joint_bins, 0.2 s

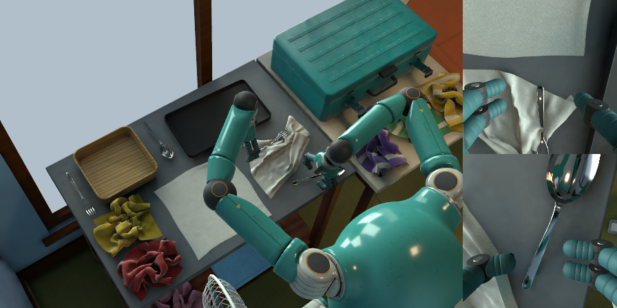R joints 106 52 -72 131 71 -91 -86, 418 -60 806, 26 4 -97, -96 -13 -26, 42, tips 0 -31 129, 12 29 130, -12 29 130. L joints 114 46 -67 73 -89 98 52, 601 106 867, -4 0 -100, 100 -1 -4, 70, tips 0 44 146, 12 -43 147, -12 -43 147. Torso joints 354. Base. Camera -211 707 2466, 43 -29 -85, -53 -85 2

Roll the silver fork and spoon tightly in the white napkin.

135 131 137 124 145 125 122 86 128 128 128 128 128 128 128 128 128 128 128 128 128 128 128 128 142 128 128 128 128 128 128 128 128 128 128 128 128 128
